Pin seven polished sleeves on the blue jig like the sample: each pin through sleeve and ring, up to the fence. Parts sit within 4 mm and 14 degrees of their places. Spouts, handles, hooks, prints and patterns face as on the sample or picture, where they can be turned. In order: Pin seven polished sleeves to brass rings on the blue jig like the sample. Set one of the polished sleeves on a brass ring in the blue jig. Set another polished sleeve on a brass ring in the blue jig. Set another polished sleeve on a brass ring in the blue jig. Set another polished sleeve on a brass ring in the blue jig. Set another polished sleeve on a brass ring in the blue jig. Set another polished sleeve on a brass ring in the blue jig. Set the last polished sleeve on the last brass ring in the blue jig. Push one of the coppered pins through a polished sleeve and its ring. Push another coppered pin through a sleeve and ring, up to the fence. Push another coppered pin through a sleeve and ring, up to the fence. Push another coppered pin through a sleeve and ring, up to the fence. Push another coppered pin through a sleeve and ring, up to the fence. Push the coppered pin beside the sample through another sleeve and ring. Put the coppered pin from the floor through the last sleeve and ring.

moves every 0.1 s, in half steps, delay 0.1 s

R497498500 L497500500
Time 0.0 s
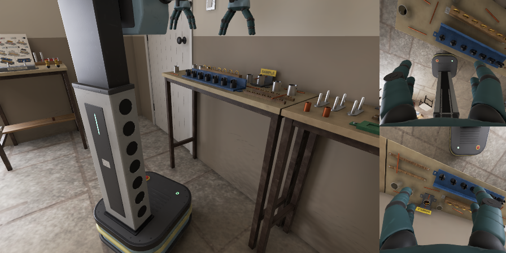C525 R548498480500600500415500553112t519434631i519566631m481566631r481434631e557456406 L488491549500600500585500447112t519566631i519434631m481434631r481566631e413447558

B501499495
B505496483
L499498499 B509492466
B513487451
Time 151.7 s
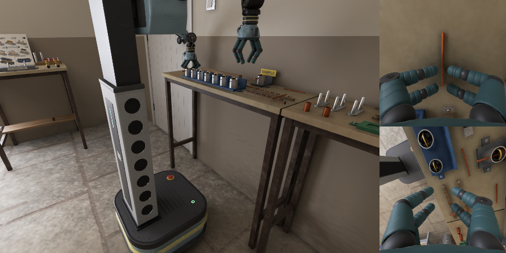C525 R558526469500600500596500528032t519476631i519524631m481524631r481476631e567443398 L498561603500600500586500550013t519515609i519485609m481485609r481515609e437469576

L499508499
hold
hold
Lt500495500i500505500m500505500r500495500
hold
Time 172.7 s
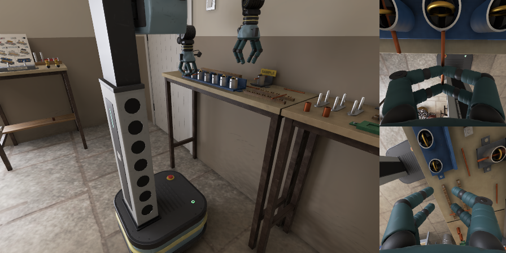C525 R558526469500600500596500528032t519476631i519524631m481524631r481476631e568443398 L494553521500600500557500418000t519506609i519494609m481494609r481506609e448470575

hold
L496498499
L493498496
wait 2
L497500497
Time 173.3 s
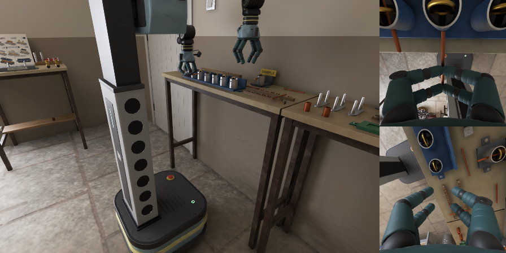C525 R558526469500600500596500528032t519476631i519524631m481524631r481476631e568443398 L494553520500600500557500418000t519506609i519494609m481494609r481506609e448470575

L497500497
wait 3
L500498500
L501496501
L504496504
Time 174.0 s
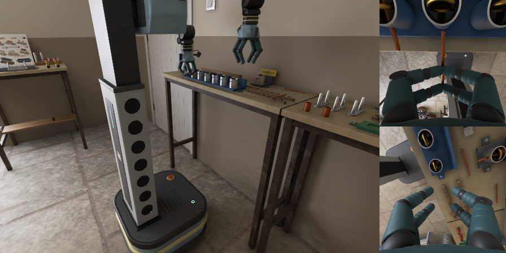C525 R558526469500600500596500528032t519476631i519524631m481524631r481476631e568443398 L493553520500600500557500418000t519506609i519494609m481494609r481506609e448470575

L507498507
L508498506
L510498507499500499500
L510498507
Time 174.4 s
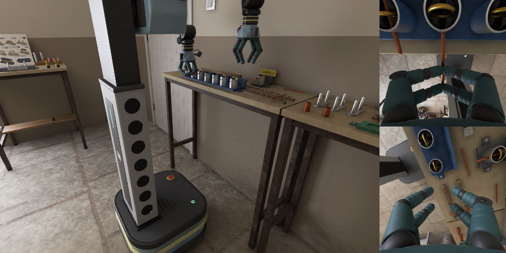C525 R558526469500600500596500528032t519476631i519524631m481524631r481476631e568443398 L494553521500600500557500418000t519506609i519494609m481494609r481506609e448470575

L510500507
L510500507501500499500
L510500507
L510498507
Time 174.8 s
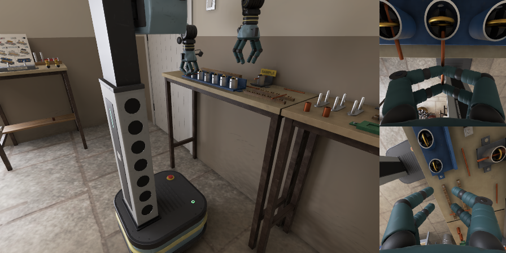C525 R558526469500600500596500528032t519476631i519524631m481524631r481476631e568443398 L496553522500600500557500418000t519506609i519494609m481494609r481506609e448469575

L510498507
L508498506
L508500506
L508500506
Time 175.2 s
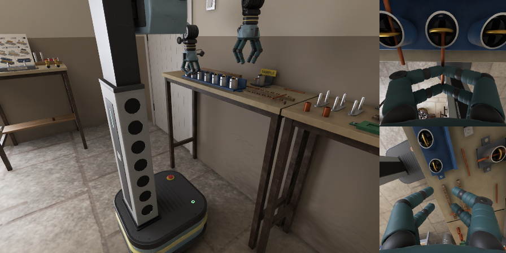C525 R558526469500600500596500528032t519476631i519524631m481524631r481476631e568443398 L498553524500600500557500418000t519506609i519494609m481494609r481506609e449469575

L510498507t500490491
L510498507
L510498507
L510500507
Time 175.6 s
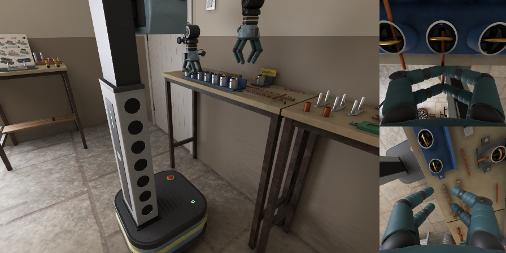C525 R558526469500600500596500528032t519476631i519524631m481524631r481476631e568443398 L500553525500600500557500418000t519506609i519494609m481494609r481506609e449469575

L510500507
L510500507
L499498499
hold
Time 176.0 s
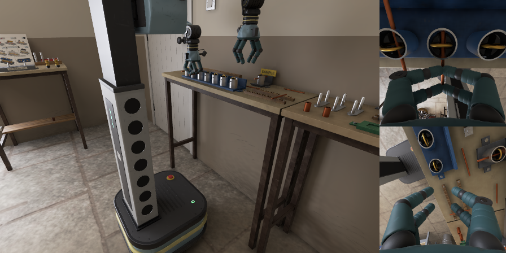C525 R558526469500600500596500528032t519476631i519524631m481524631r481476631e568443398 L501553526500600500557500418000t519506609i519494609m481494609r481506609e450469575

hold
hold
hold
hold
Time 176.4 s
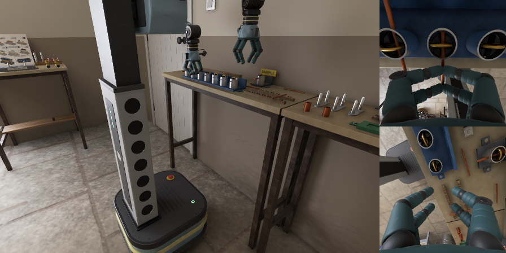C525 R558526469500600500596500528032t519476631i519524631m481524631r481476631e568443398 L501553526500600500557500418000t519506609i519494609m481494609r481506609e450469575

hold
L500500500
L503500503
L507500504
L499500499
